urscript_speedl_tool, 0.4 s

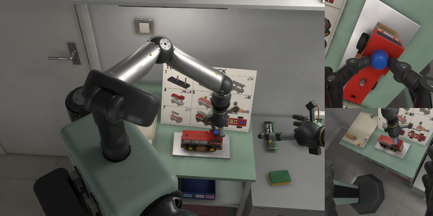R 338 932 679, -51 61 60, 85 24 47, 126, tips 0 -75 145, 23 74 147, 0 74 147, -23 74 147. L 196 1328 964, -1 100 1, 32 1 -95, 20, tips 0 20 144, 23 -78 145, 0 -17 146, -23 -78 145. Base. Camera 1443, -2 77 64, 100 3 0

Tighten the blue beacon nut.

speedl(in_tool([0.000, 0.000, 0.000, 0.00, 0.00, 0.00]), a=5) # right
rq_move(0) # right
set_thumb([0.000, 0.000, 0.000]) # right
set_index([0.000, 0.000, 0.000]) # right
set_middle([0.000, 0.000, 0.000]) # right
set_ring([0.000, 0.000, 0.000]) # right
speedl(in_tool([0.000, 0.000, -0.001, 0.00, -0.01, 0.01]), a=5) # left
rq_move(212) # left
set_thumb([0.000, 0.057, 0.024]) # left
set_index([0.000, 0.000, 0.000]) # left
set_middle([0.000, -0.087, 0.046]) # left
set_ring([0.000, 0.000, 0.000]) # left
set_base([0.000, 0.000, 0.000])
